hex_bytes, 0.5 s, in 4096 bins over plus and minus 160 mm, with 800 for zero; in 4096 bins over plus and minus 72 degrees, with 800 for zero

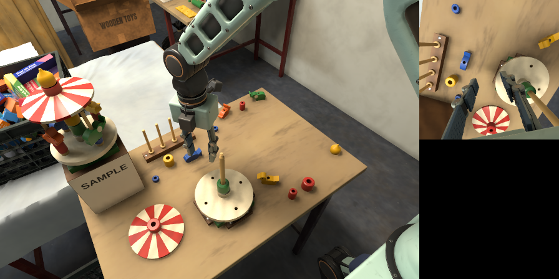R -61 543 442, 1 100 -1, 92 -1 -39, 52. Base. Camera 656, -5 75 66, 100 7 0

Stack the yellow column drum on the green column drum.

7FF2FD9507FB7FC77C9F2800800800
